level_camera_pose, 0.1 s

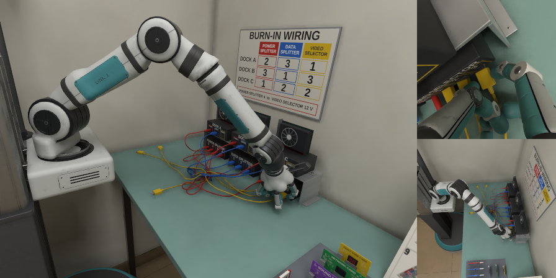R 288 476 722, 41 84 37, -69 54 -48, 39, tips 0 28 100, 21 -7 146, 16 22 108, -16 22 108, -18 -6 147. Base. Camera 1305, 2 36 93, 100 -6 0
R572619431541584537431554452039t500500500i500500500m500500500r500500500l500500500 B500500500

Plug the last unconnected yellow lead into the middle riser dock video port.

R571619429541584537431554452038i500501500
